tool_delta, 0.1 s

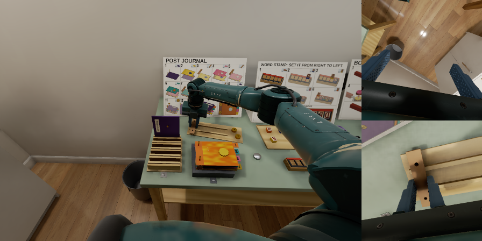R 63 516 542, 0 100 0, 98 0 -20, 21. L -414 127 64, 0 100 0, -93 0 -37, 110. Base. Head -22 42. Camera 542, 0 67 74, 100 0 0

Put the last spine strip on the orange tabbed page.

R488508458500500499479 L500500500 B500500500
